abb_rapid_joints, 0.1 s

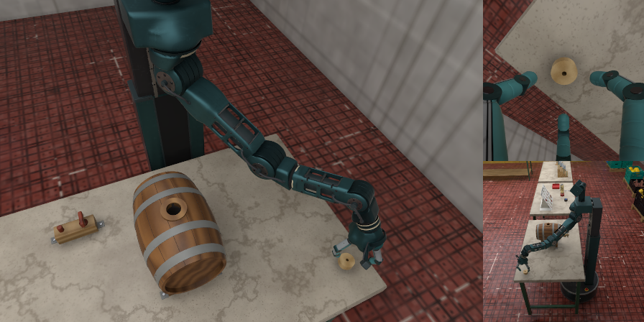R joints -35 53 51 -8 -67 -163, 591 351 88, -5 3 -100, -94 -34 3, 81, tips 0 -49 152, 43 25 152, -42 24 152. Torso joints 594. Base. Camera 834 -190 1015, -57 31 -76, 41 91 6
MoveAbsJ [-35.1,53.1,50.8,-7.9,-66.6,-163.2], vmax, fine, tool0;
g_MoveTo 81.5;
Set_thumb [0.0,-49.0,152.4];
Set_index [42.6,24.6,152.3];
Set_middle [-42.3,24.4,152.3];
Set_torso [594.5];
Set_base [0.0,0.0,0.0];

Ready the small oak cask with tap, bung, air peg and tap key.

MoveAbsJ [-35.5,51.5,52.4,-10.7,-65.5,-163.3], vmax, fine, tool0;
g_MoveTo 81.7;
Set_thumb [0.0,-49.6,152.3];
Set_index [43.0,24.5,152.3];
Set_middle [-42.1,24.5,152.2];
Set_base [-0.1,0.0,0.0];
